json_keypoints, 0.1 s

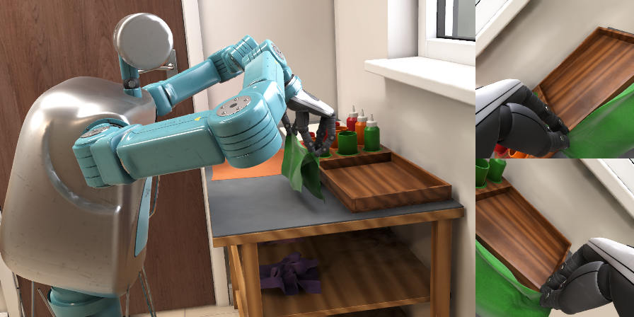R 572 -116 139, -2 -1 -100, 100 8 -2, 0, tips 15 40 125, 22 50 126, 2 47 124. L 557 83 140, -2 -1 -100, -100 -8 2, 0, tips 15 -40 125, 21 -50 126, 3 -46 123. Base. Camera 359 -1169 442, 4 96 -28, 99 -7 -9
{"right": {"points": [574.9, -115.2, 259.3, 562.3, -116.7, 139.6, 582.2, -115.1, 139.1], "thumb": [15.2, 40.0, 125.3], "index": [21.7, 50.2, 125.7], "middle": [2.4, 47.2, 123.9]}, "left": {"points": [559.9, 83.9, 259.8, 547.0, 82.5, 140.0, 566.9, 84.0, 139.6], "thumb": [14.7, -39.8, 125.0], "index": [21.4, -50.4, 125.7], "middle": [2.8, -45.8, 123.4]}, "base": [0.0, 0.0, 0.000]}

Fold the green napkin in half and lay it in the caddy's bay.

{"right": {"points": [579.3, -115.0, 237.1, 567.0, -116.5, 117.3, 587.2, -115.0, 116.9], "thumb": [19.3, 77.1, 106.3], "index": [17.9, 26.6, 113.4], "middle": [4.7, 38.9, 119.0]}, "left": {"points": [563.6, 84.4, 236.7, 551.1, 82.9, 116.9, 571.1, 84.4, 116.5], "thumb": [19.8, -76.2, 106.0], "index": [18.2, -25.1, 112.2], "middle": [4.6, -38.6, 119.3]}}
